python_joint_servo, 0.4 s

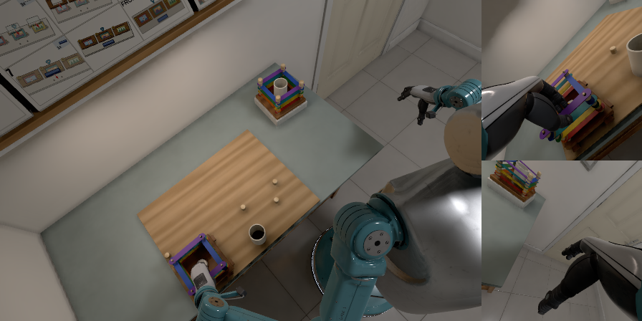R joints 13 17 -8 136 11 -103 18, 414 -228 168, 0 0 -100, 100 0 0, 96, tips 15 -12 123, 21 106 124, 4 106 125. L joints -41 22 76 103 75 -70 -37, 119 640 122, 3 2 -100, -95 -32 -4, 15, tips 15 -32 124, 21 -63 125, 4 -62 125. Torso joints 340. Base. Camera -4 452 1070, 45 -4 -89, -31 -94 -12
right.servo_j([0.225, 0.293, -0.141, 2.376, 0.184, -1.806, 0.315])
right.gripper.move(0.096)
right.move_thumb(0.015, -0.012, 0.123)
right.move_index(0.021, 0.106, 0.124)
right.move_middle(0.004, 0.106, 0.125)
left.servo_j([-0.716, 0.388, 1.328, 1.797, 1.302, -1.224, -0.653])
left.gripper.move(0.015)
left.move_thumb(0.015, -0.032, 0.124)
left.move_index(0.021, -0.063, 0.125)
left.move_middle(0.004, -0.062, 0.125)
torso.move(0.340)
base.move(0.000, 0.000, 0.000)

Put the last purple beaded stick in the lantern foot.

left.servo_j([-0.711, 0.384, 1.319, 1.790, 1.296, -1.215, -0.662])
left.gripper.move(0.001)
left.move_thumb(0.015, -0.036, 0.123)
left.move_index(0.021, -0.061, 0.124)
left.move_middle(0.004, -0.060, 0.124)
